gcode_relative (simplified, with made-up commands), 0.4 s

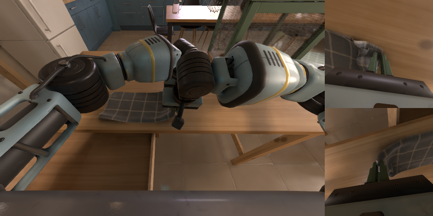R 475 -50 861, 32 7 -95, 1 100 8, 7. L 588 -55 813, 2 8 -100, 1 -100 -8, 12. Base. Head 0 52. Camera 222 0 1192, 62 0 -79, 0 -100 0

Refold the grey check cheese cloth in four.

T1 G91 G1 X0.0 Y0.0 Z0.0 A0.0 B0.0 C0.0 S5.2
T2 G91 G1 X-0.6 Y4.1 Z0.5 A-0.1 B0.0 C0.0 S7.6
